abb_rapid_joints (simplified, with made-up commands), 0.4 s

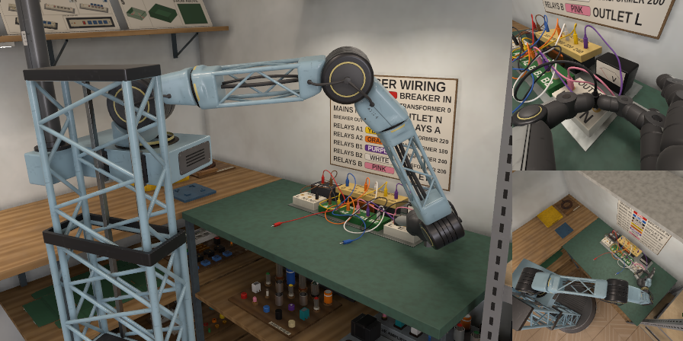R joints 73 80 6 75 -103 -70 119, 565 -598 913, 89 34 -31, 35 -94 -3, 3, tips 0 -17 159, 30 94 176, 0 10 160, -30 94 176. Torso joints 705. Camera -857 -792 1505, 85 45 -29, 45 -89 -5
MoveAbsJ [73.1,79.5,5.7,74.8,-103.3,-70.2,119.4], v10, fine, tool0;
g_MoveTo 3.2;
Set_thumb [0.0,-16.8,159.3];
Set_index [30.3,94.0,175.8];
Set_middle [0.0,9.7,160.5];
Set_ring [-30.3,94.2,175.9];
Set_torso [704.8];

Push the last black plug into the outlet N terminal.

MoveAbsJ [72.6,80.1,5.8,73.9,-103.0,-70.0,119.6], v20, fine, tool0;
g_MoveTo 0.0;
Set_thumb [0.0,0.3,147.0];
Set_middle [0.0,-14.3,144.5];
